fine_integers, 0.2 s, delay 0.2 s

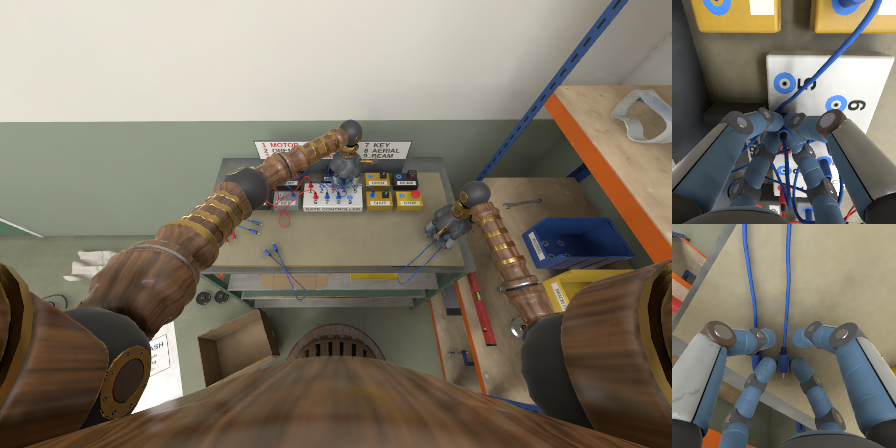R 545 -424 47, 0 0 -100, 100 -5 0, 33, tips 0 -27 178, 27 0 179, 0 26 179, -27 0 179. L 790 -39 84, 4 4 -100, -70 -71 -6, 6, tips 0 13 179, 13 -1 179, 0 -13 179, -13 -1 179. Base. Head 0 60. Camera 105 -3 919, 50 0 -87, 0 -100 0
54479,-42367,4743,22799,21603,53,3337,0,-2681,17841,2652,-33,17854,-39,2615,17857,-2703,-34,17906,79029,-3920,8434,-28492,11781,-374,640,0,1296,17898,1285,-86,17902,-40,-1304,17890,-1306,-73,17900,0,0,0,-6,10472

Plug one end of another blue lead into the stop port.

54370,-42237,3677,22801,21620,52,3314,0,-2666,17835,2660,-33,17851,-2,2598,17851,-2693,40,17865,79011,-3948,8583,-28493,11783,-359,0,0,-1945,15497,-3292,38,13978,-32,3198,14046,3119,44,14080,0,4,-3,14,10476
